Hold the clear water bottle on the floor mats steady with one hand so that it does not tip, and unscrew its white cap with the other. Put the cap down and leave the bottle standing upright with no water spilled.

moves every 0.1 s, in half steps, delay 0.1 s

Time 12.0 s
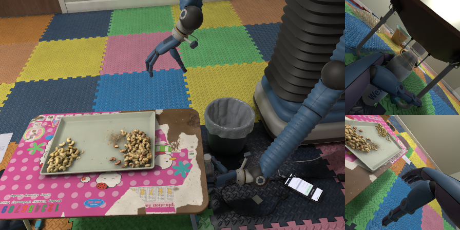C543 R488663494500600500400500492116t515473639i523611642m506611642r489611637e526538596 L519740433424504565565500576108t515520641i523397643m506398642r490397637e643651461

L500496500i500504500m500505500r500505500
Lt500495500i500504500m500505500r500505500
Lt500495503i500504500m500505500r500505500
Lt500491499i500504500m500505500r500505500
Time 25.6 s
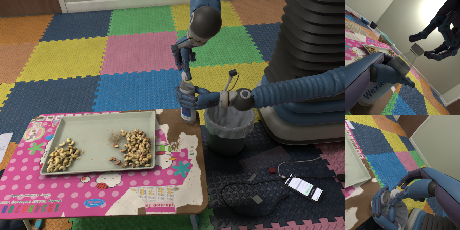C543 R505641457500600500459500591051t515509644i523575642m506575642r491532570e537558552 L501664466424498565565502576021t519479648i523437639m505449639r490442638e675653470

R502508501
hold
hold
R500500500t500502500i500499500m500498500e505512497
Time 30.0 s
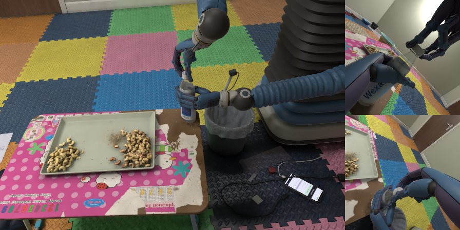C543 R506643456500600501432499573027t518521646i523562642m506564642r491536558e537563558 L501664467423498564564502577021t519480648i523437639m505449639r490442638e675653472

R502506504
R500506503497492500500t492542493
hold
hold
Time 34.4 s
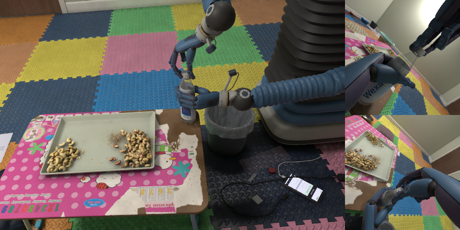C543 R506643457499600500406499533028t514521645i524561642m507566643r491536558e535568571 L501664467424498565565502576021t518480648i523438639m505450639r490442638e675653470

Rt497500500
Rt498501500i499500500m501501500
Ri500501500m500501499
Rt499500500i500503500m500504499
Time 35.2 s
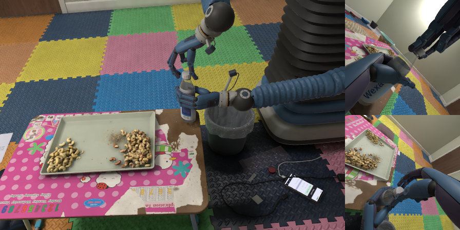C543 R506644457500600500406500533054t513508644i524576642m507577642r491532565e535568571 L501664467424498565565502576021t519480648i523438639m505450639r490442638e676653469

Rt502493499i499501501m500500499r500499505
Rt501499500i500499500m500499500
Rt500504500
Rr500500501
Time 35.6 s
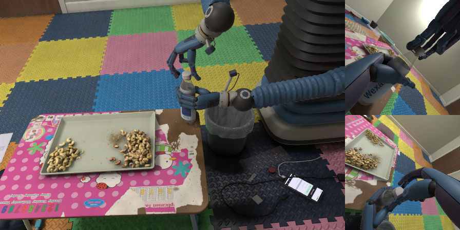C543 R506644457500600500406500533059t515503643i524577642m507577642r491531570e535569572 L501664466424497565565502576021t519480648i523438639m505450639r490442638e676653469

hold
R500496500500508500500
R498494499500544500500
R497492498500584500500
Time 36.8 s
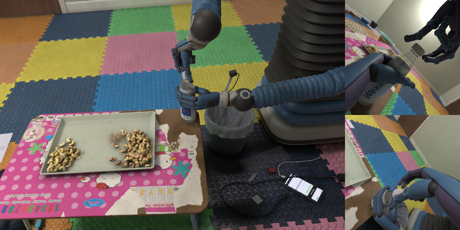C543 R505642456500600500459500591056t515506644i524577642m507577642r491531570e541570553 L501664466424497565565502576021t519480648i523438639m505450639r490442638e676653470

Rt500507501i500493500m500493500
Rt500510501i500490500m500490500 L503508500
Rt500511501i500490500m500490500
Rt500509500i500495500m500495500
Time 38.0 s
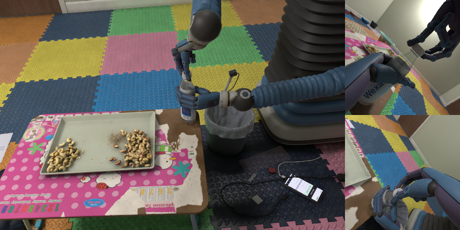C543 R505642456500600500459500591028t515520645i524561641m506564642r491533563e541570553 L501664467424498565565502576021t518480648i523438639m505450639r490442638e676653470

Rr500501497
hold
Rt500523499r500501497
hold
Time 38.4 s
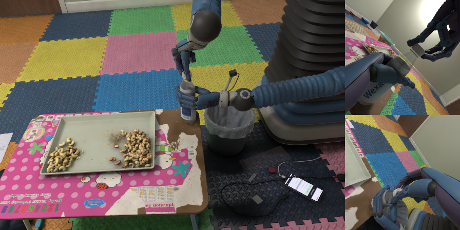C543 R505642457500600500459500591028t515520645i524561641m506564642r491534560e541570553 L501664467424498565565502576021t518480648i523438639m505450639r490442638e676653470

hold
Rr500502499
hold
hold
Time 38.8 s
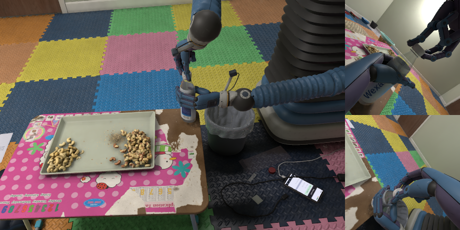C543 R505642457500600500459500591028t515520645i524561641m506564642r491536558e541570553 L501664467424498565565502576021t518480648i523438639m505450639r490442638e676653470

R502498501499476502500
R503498502499450502500
R502496504500426500500
R503498505500410500500e474480568
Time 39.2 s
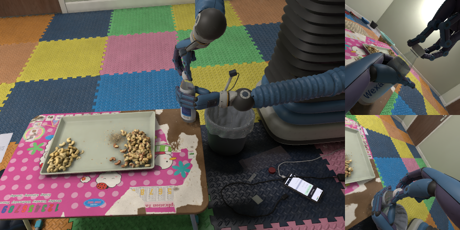C543 R506642456500600500433500574028t515520645i524561641m506564642r491536558e537565559 L501664467424498565565502576021t518480648i523438639m505450639r490442638e675653470

R502498507498402499500e479502583
R504498508498402499500e482502590
R501498508500402500500t499523499i498492497e479482588
R499498507499400502500
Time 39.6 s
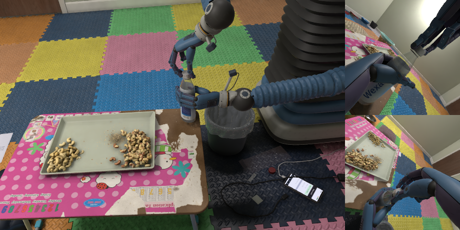C543 R506642457500600501401500513028t516520645i524561641m506564642r491536558e533563575 L501664467424498565565502576021t518480648i523438639m505450639r490442638e675653470

R499498507498400499500
R498498509498400499500e489480581
R498498509498402499500e493482573
R497498510498404499500
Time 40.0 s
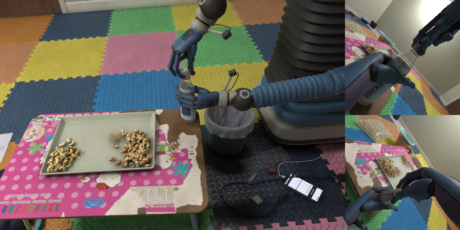C543 R506641458500600501417500444028t516520645i523561641m506564642r491536558e529556590 L501664467424498565565502576021t518480648i523438639m505450639r490442638e675653469

R494498508497412498500
R495498506497420498500t498522499
R495498506498436499500
R495498503497466500500
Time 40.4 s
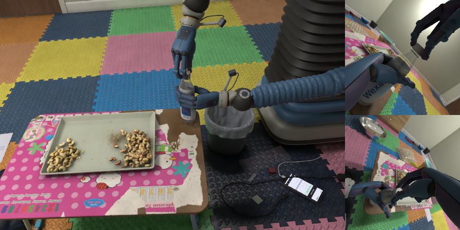C543 R506641459500600501460500408028t515520645i524562642m506564643r491536558e527545594 L501664467424498565565502576021t519480648i523438639m505450639r490442638e675653469

hold
R498498503498498499500
hold
hold
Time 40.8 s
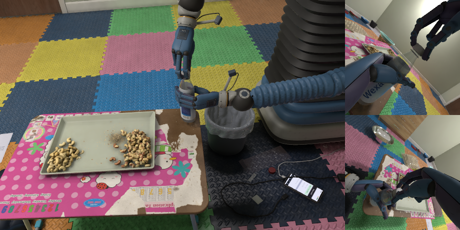C543 R506641458500600499465499406028t515520645i524562642m506564643r491536558e527544595 L501664467424498565565502576021t519480648i523438639m505450639r490442638e675653468

R498498503t498518499i499492497m500489495
Rt499508500i499496499m500495498
Rt500500501i499500500m500500501
Rt500500501i500501500m500501500
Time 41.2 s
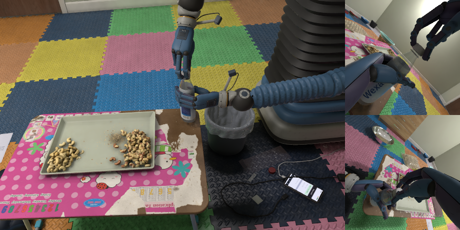C543 R506641459500600499465499406030t516519645i524563642m506565643r491536558e527544595 L501664467424498565565502576021t519480648i523438639m505450639r490442638e675653468

Rt500499500
Ri500500499m500500499
Rt499498500i499501500m500502500
Rt499494499i499506500m500507499r500499502
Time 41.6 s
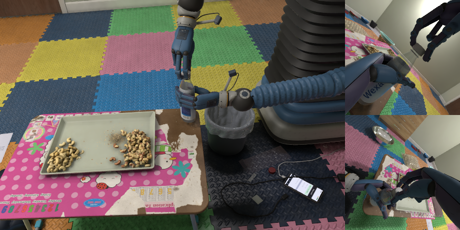C543 R506641459500600499465500406034t516517645i524566642m506567643r491536558e527544595 L501664467424498565565502576021t519480648i523438639m505450639r490442638e675653469

Rt499489498i499511500m500509499r500497507
Rt500490499i499513500m500508500r500496508
Rt500495499i500506500m500504500r500497508
Rr500499505
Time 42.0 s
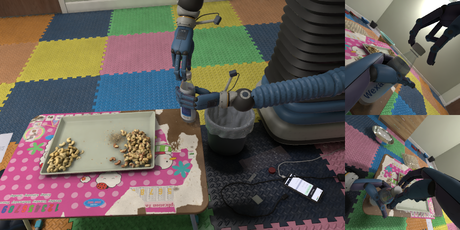C543 R505641459500600500465500406057t515506644i523579642m506577642r491532567e527544595 L501664466424497565565502576021t519480648i523438639m505450639r490442638e676653470

Ri501498500r500500503
Rr500500502
Rt500499500
hold
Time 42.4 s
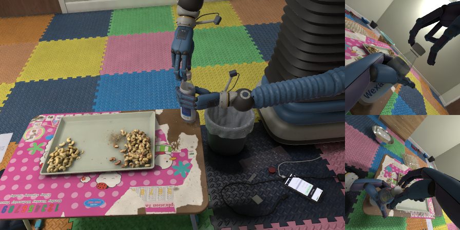C543 R505641459500600500465500406055t515507644i524577642m506577642r491532570e527544595 L501664466424497565565502576021t519480648i523438639m505450639r490442638e676653470

R502498501500502500500
R503498500501526498500e509550507
R503498500501556498500e517582508
R503500500500578500500
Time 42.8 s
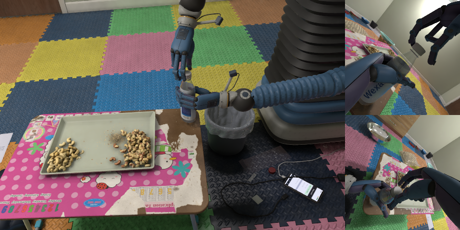C543 R506642459501600500448501415056t515506644i524577642m506577642r491532570e528552596 L501664466424497565565502576021t519480648i523438639m505450639r490442638e676653470

R500496497500594503500
R501496496500604503500
R501496496500608503500e515540427
R502496497502608501500
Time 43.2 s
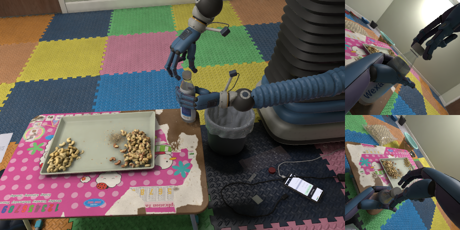C543 R506641458501600499405501470056t515506644i524577642m506577642r491532570e531563588 L501664466424497565565502576021t519480648i523438639m505450639r490442638e676653470

R502498497502608501500
R502498497503610502500
R502498497504610501500
R504498495503608500500e527514399
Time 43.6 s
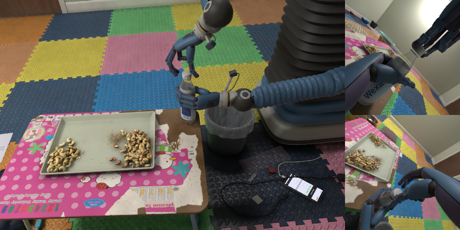C543 R506641457501600499411501547056t515506644i524577642m506577642r491532570e537572569 L501664466424497565565502576021t519480648i523438639m505450639r490442638e675653470

R504498498503608500500e522494402
R501494498504598501500e520488414
R503496500503562500500
hold
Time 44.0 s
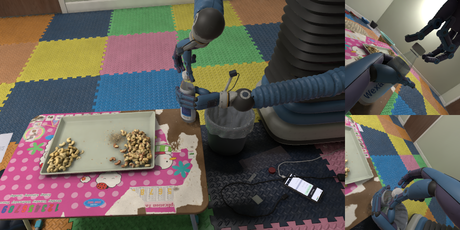C543 R506642457500600499457501590056t515506644i524577642m506577642r491532570e541571554 L501664466424497565565502576021t519480648i523438639m505450639r490442638e676653470

hold
R502496501502500501500
hold
hold
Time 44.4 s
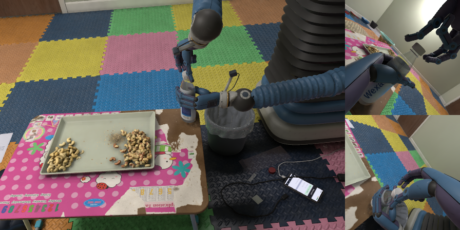C543 R506641457500600500459500591056t515506644i524577642m506577642r491532570e541571554 L501664466424497565565502576021t519480648i523438639m505450639r490442638e676653470

Rt500504500i500496500m500496500
Rt500507500i500493500m500493500
Rt500510501i500491500m500490500
Rt500510500i500490500m500490500
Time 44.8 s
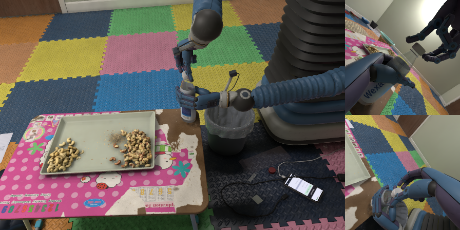C543 R506641457500600500459500591041t515514644i524570642m506570642r491532570e541571554 L501664466424497565565502576021t519480648i523438639m505450639r490442638e676653470

Rt500505500i500495500m500495500
Rt500498500i500495500m500495500
Rt500505501i499498500m500497499
R499498502t500517501i499494498m500494497r500501497
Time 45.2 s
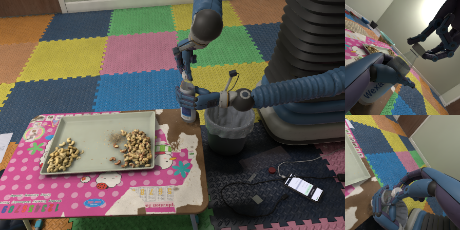C543 R506641457500600500459500591033t515515644i524564642m506563642r491532570e541571554 L501664466424497565565502576021t519480648i523438639m505450639r490442638e676653470

Rt501528500i498491497m500491496r500500496
Rt502527499i499490496m500490495r500500496
Ri498489496m500489495r500501496
Rt502524499m500488495r500501496
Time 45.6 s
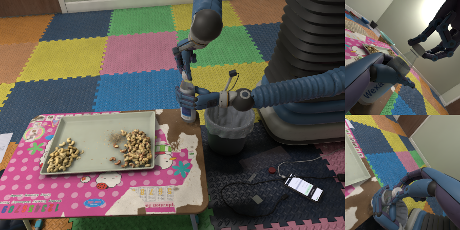C543 R506641457500600500459500591029t514520645i524564642m506564642r491532565e541571553 L501664467424497565565502576021t519480648i523438639m505450639r490442638e675653470

Rr500501497
Rr500501497
hold
Rr500501497
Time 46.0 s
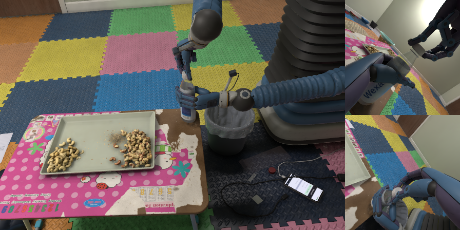C543 R506641457500600500459500591029t514520645i523564642m507564642r491534561e541571553 L501664467424498565565502576021t519480648i523438639m505450639r490442638e675653470

hold
Rr500501498
hold
hold
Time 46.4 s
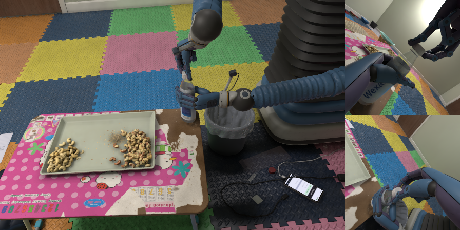C543 R506641457500600500459500591029t514520645i523564642m507564642r491535558e541571553 L501664467424498565565502576021t519480648i523438639m505450639r490442638e675653470

R502498501500474500500
R503498502500448500500
R503496505500424500500
R503498505498408499500e471474572
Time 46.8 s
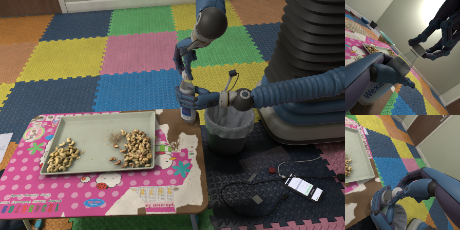C543 R506641457500600500432500573029t515520645i523564642m507564642r491535558e537565559 L501664467424498565565502576021t519480648i523438639m505450639r490442638e675653470

R503498505498398499500e480502586
R503496505500396500500e480498592
R502498507499396502500
R501498506497396500500
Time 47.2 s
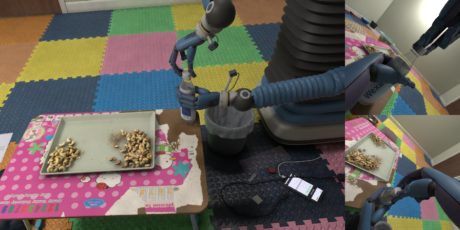C543 R507641458500600501400500509029t515520645i523564642m507564642r491535558e532562577 L501664467424498565565502576021t519480648i523438639m505450639r490442638e675653470

R502496507498398499500e489480588
R501498508498398499500
R499498507498396499500
R498498506498398499500
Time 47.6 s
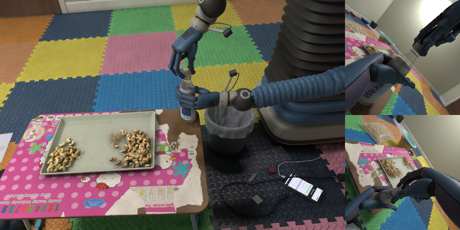C543 R507641458499600501421500439029t516521645i523565642m507564642r491535558e529554592 L501664467424498565565502576021t518480648i523438639m505450639r490442638e675653471

R499498504497412498500
R499498504497426498500
R499496504498434499500
R498490503498458499500e492448488
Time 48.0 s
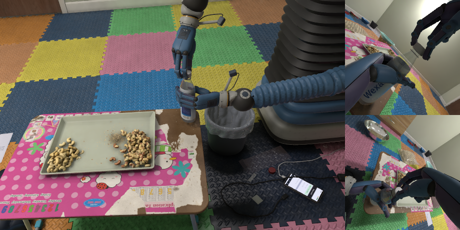C543 R506641459499600501466500406029t516521645i524565642m507565642r491535558e527542594 L501664467424498565565502576021t518480648i523438639m505450639r490442638e675653471

R499484502498484499500t500522499i499487496r500501499e495466493
R500476503
R502468501
R502464501
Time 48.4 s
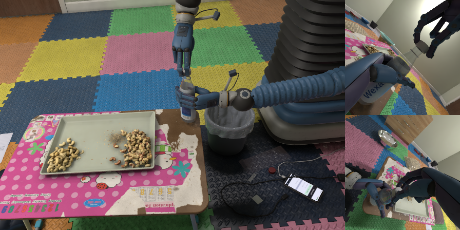C543 R506637459500600500473500404029t515521645i525565642m507565642r491536557e526536594 L501664467424498565565502576021t519480648i523438639m505450639r490442638e676653470

R503464500
R502474501
hold
R502496501
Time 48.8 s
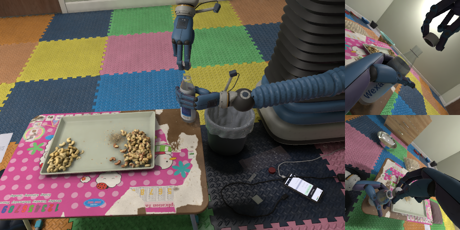C543 R506632459500600500473500404029t514521645i525564642m507565642r491536557e525533595 L501664466424497565565502576021t519480648i523438639m505450639r490442638e675653470

hold
hold
Re499488489
Re497456475
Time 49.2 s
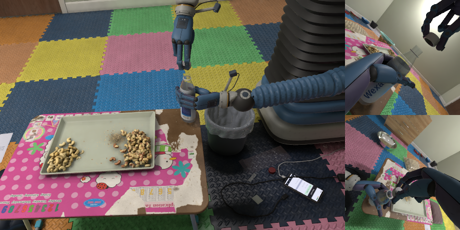C543 R506632459500600500473500404029t514521645i525564642m507565642r491536557e525532594 L501664466424497565565502576021t519480648i523438639m505450639r490442638e676653470

Re498428460
Re501420454
R501496498t502522499m499488495e504422450
Re508428445
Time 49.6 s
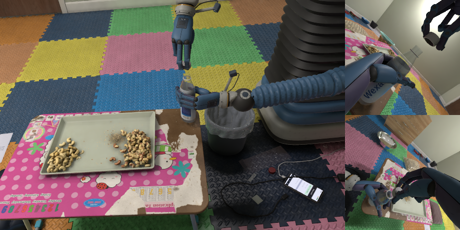C543 R506632459500600500473500404029t514521645i525564642m506565642r491536557e525516586 L501664466424497565565502576021t519480648i523438639m505450639r490442638e676653470

Re512428440
Re516428441
R503500502e520434434
Re524434432
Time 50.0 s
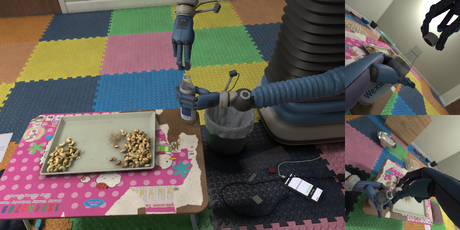C543 R506632459500600500473500404029t515521645i525564642m506565642r491536557e529500573 L501664466424497565565502576021t519480648i523438639m505450639r490442638e675653470

Re525442430
Re527454437
R500494503e525462446
Re517476460
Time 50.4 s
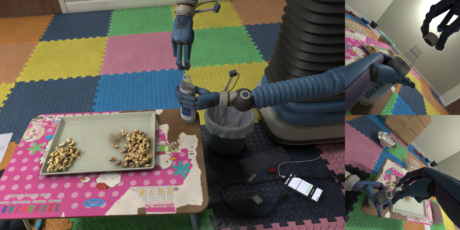C543 R506632459500600500473500404029t515521645i525564642m506565642r491536557e534489562 L501664466424497565565502576021t519480648i523438639m505450639r490442638e675653471

Re511488470
hold
Re507494478
hold
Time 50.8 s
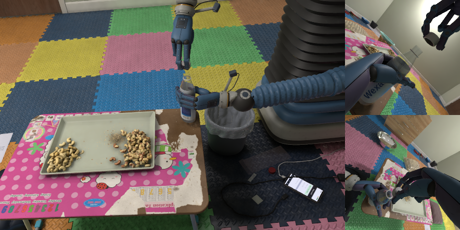C543 R506632459500600500473500404029t515521645i525564642m506565642r491536557e535487559 L501664466424497565565502576021t519480648i523438639m505450639r490442638e675653470

hold
Rt503522500m500488496
hold
Re503500487
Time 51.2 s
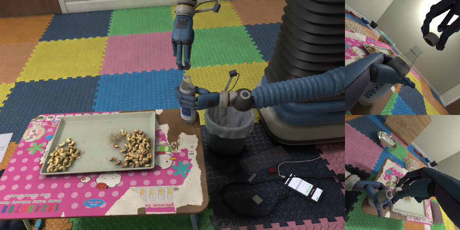C543 R506632459500600500473500404028t516521645i525565642m506565643r491536557e535487558 L501664466424497565565502576021t519480648i523438639m505450639r490442638e676653470

R502498501
hold
hold
R500488510500498500500 L503490500e501506486
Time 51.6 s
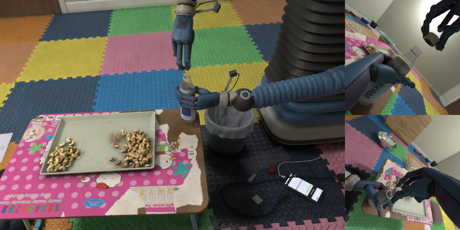C543 R506632459500600500473500404028t516521645i525565642m506565643r491536557e536487558 L501664466424497565565502576021t519480648i523438639m505450639r490442638e675653471

R501482518500496500500 L507472498
R499494520500494500500e498500509 L528450481t499483499r500502499
R499510514500492500500e491520508 L551440464
R499534504500492500500t500522499i497488496m500488495e489542494 L576462450t502483499r500504498e537486450
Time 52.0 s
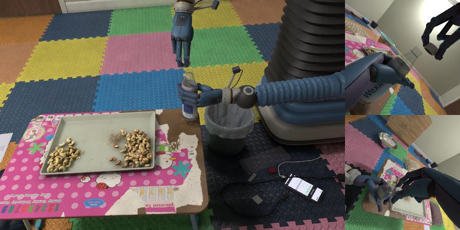C543 R505631462500600500476500403028t516521645i525565642m506565643r491536557e536485560 L507657462424497565565500576021t516479647i522438639m505449639r490442637e683652457

R495548496500492500500 L586482443e577482477
R498554493 L591498440e579484494
R499548494500498500500 L590502439e572484509
R501546496499498502500 L585516442e558488533
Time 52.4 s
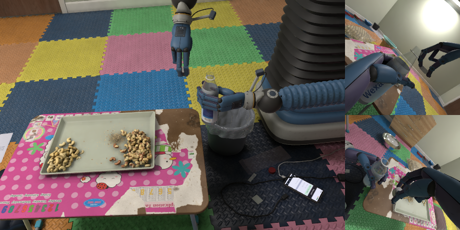C543 R505642461500600500480500402028t515521645i524565642m506565643r491536557e533495558 L525655450424497565565500576021t517480647i522438639m505449639r489443636e700648454

R500548497 L576538446e541492551
R498550499500498500500 L555566457e511502563
R501548498 L535586469499500502500e482508565
R501548498 L518600481
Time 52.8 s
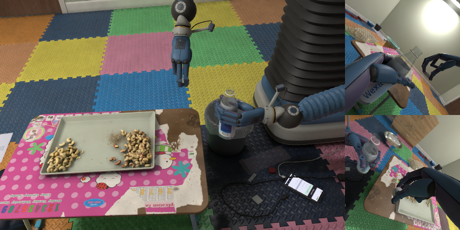C543 R504653460500600500481500402028t515521645i524565642m506565643r491536557e532505557 L537669441424496565565501576021t517480647i522438639m505449639r489443636e704648466

R502550501499500502500 L507604488
R502550501 L502604491498500499500e453514517
R502548501 L502604491e458512492
R500546500 L503604490t502483499r500502500e451512491
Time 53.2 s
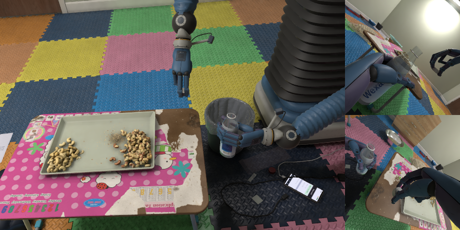C543 R504664460500600500482500402028t515521645i524565642m506565643r491536557e531517557 L538691438424496565565501576021t517480647i522438639m505449639r489443636e694650472

R502546501 L500604490e439512500
R502550501 L495604491e428512497
R502550501 L486602492e419512489
R502548501 L468594492e404510480
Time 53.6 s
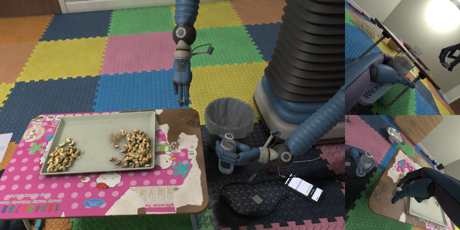C543 R504675460500600500481500402028t515521645i524565642m506565643r491536557e531527557 L537714436424495565565501576021t518480647i522438639m505449639r489442637e680653472

R503548502 L451584491497500498500e390506471
R502546501 L441566494e388502467
R502546501 L443550495e398496467
R502540501t500521499 L451538497e413494469
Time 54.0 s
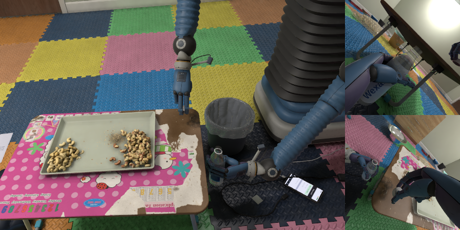C543 R504686460500600500482500402028t515521645i524565642m506565643r491536557e531537556 L526730434424496565565501576021t518480647i522438639m505449639r489442637e658653466

R500530500 L461532497497500498500e424492470
R500520500 L478528498
R502514501 L488522498
R502508501 L497514500
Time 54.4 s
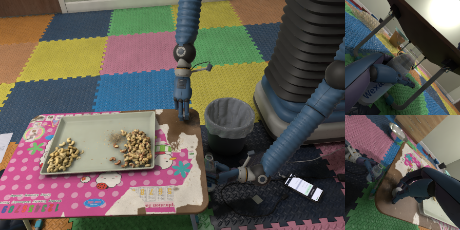C543 R504691460500600500481500402029t514521645i524565642m506565643r491536557e532543556 L520737434424497565565502576021t518480647i522438639m505449639r489442637e645652461

R502504501 L499508502
hold
L500498500
hold
